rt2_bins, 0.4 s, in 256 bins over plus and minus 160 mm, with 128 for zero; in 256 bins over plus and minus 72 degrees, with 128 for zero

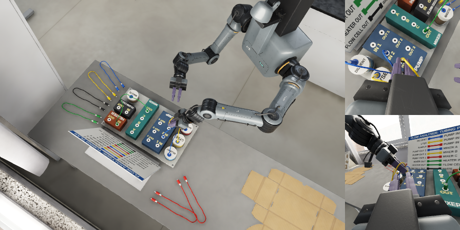R 621 13 923, 61 79 0, 79 -61 0, 20. L 701 119 888, 45 -36 -82, -62 -79 0, 11. Base. Camera 1024 611 2249, -23 -35 -91, -88 47 4

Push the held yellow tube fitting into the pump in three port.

0 128 128 128 128 128 128 201 129 129 114 128 128 128 255 128 128 128
